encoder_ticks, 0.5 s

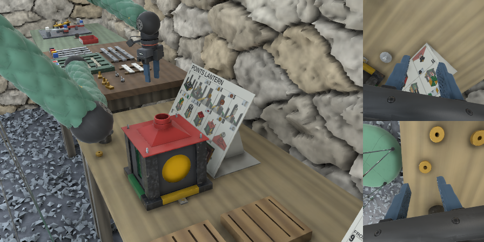R joints 37 16 -82 108 39 -96 -19, 465 137 77, 0 -1 -100, 97 25 0, 45. L joints 78 27 -101 99 -103 76 14, 728 -1 231, -1 0 -100, 87 49 0, 45. Torso joints 887. Camera 251 -1220 660, 40 81 -43, 89 -46 -4
2470,2234,1110,3279,2488,954,1833,45,2941,2350,894,3173,872,2908,2210,45,887

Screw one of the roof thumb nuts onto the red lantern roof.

2472,2220,1107,3262,2487,963,1823,45,2946,2349,889,3173,875,2906,2211,45,886
